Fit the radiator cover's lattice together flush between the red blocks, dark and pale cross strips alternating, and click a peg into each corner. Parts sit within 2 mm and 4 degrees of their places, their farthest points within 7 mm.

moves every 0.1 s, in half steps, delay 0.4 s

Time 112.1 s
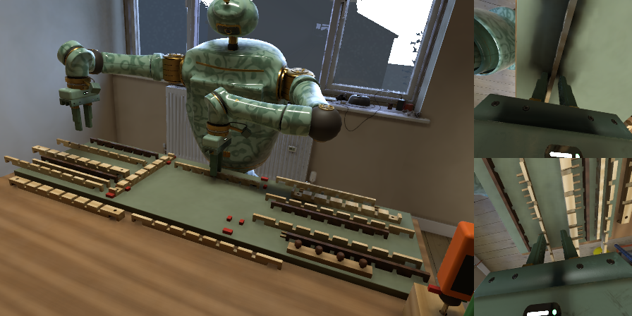C524 R380587487500600500464500407030e363543556 L490607464501600499464500407023e557554439

hold
hold
L500498500
L500496500
L500484500
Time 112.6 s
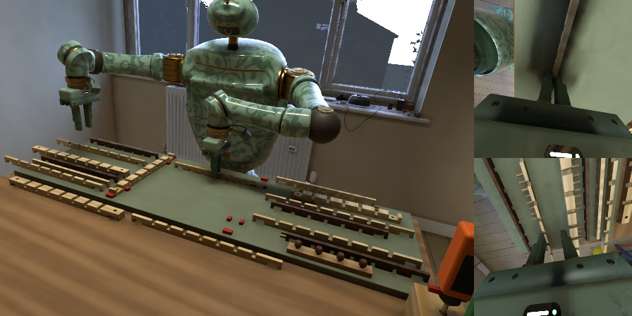C524 R380587487500600500464500407030e363543556 L490609464501600499464500407007e557555439

L502468500e501484498
L512456491
L530456478
L553466456
L572482441
L582492432
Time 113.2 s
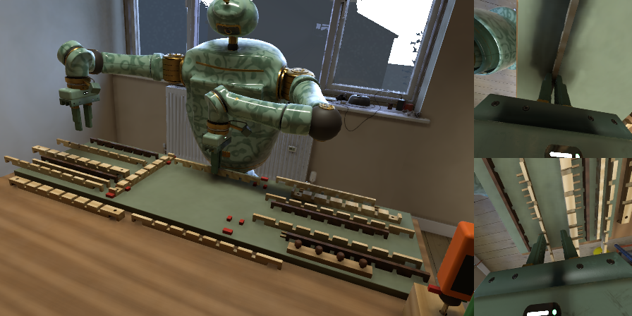C524 R380588487500600500464500407030e363543556 L490605464500600499463500407008e557553439

L583498430
L583500430
L583500430
L583500430
L584498432
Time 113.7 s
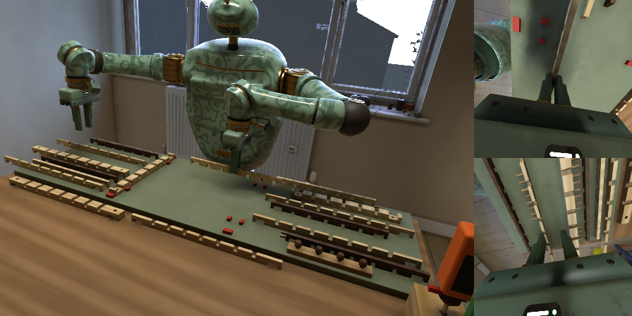C524 R380587487500600500464500407030e363543556 L507598450500600500463500407008e576549441

L584498432
L583500430
L583500430
L583500430
L580504433
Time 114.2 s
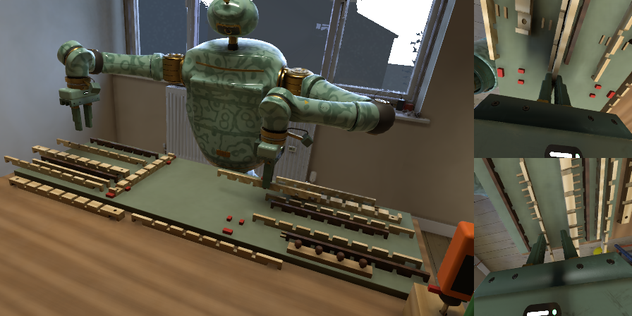C524 R380587487500600500464500407030e363543556 L528598432500600500463500407008e596550451

L572514441
L551526458
L527536477
L510536489
L501532498
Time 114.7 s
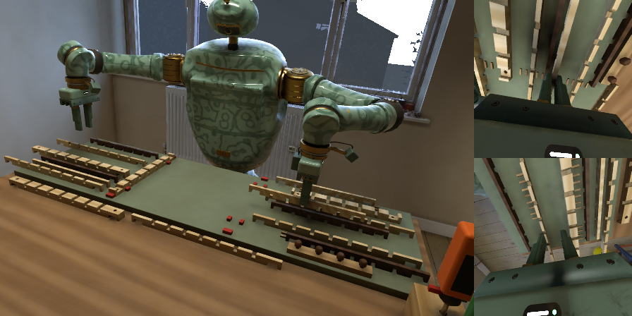C524 R380587487500600500464500407030e363543556 L550599413499600501463500407008e606550458

L499522502
L499512502
hold
hold
L500500500500500500510
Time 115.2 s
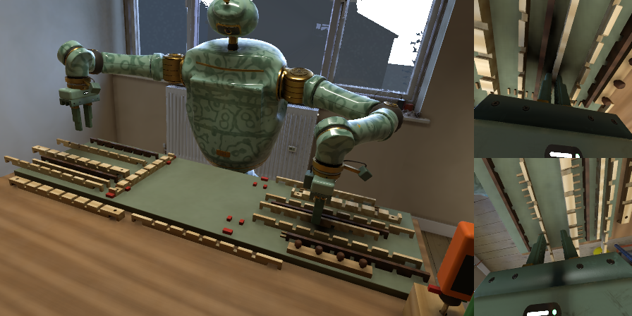C524 R380587487500600500464500407030e363543556 L555608409500600500464500407008e607553460

L500498500500500500509
hold
L500492502
L500480502
L503464505
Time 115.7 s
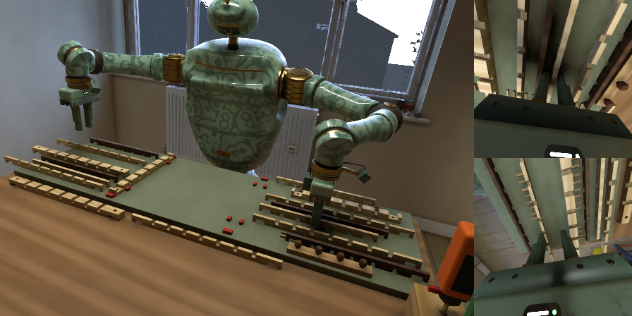C524 R380588487500600500464500407030e363543556 L555609409500600500464500407017e607553460

L524456523
L550454545500500500520
L574468564
L582484574
L582498574
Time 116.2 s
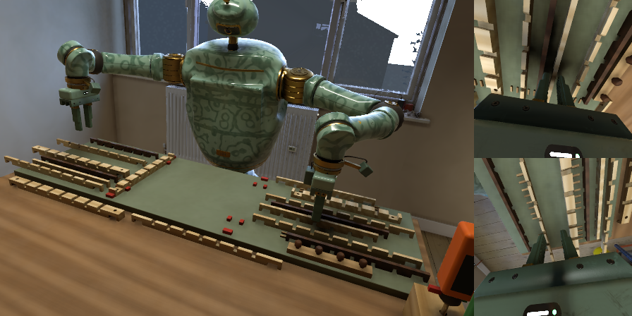C524 R380588487500600500464500407030e363543556 L556604410500600500463500407017e607552460

L575508568
L553518548
L530524528
L513518511
hold
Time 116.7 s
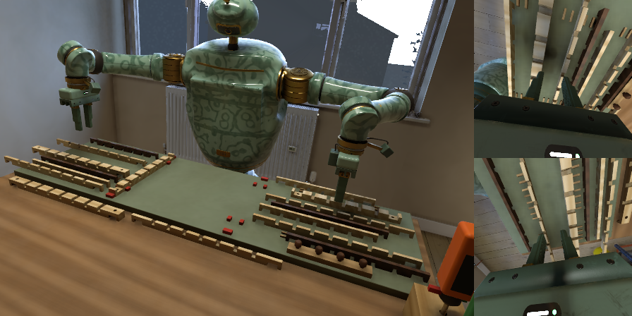C524 R380587487500600500464500407030e363543556 L575599426499600499464499407037e622545478

hold
hold
L500514500
L500526500
L500528502
L500522502
